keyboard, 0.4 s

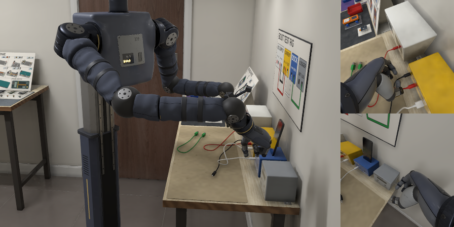R 272 486 1099, -6 93 36, 99 2 12, 11, tips 15 29 124, 15 66 126, 6 43 74, -10 40 66, -22 39 60. L 337 601 1616, 33 87 -37, -7 -37 -93, 9, tips 18 -30 106, 18 -64 108, 6 -43 74, -10 -40 66, -22 -40 59. Base. Camera 685, 0 30 95, 100 -1 0

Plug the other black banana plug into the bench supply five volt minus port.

R> x1 L> a6 s10 i1 e4
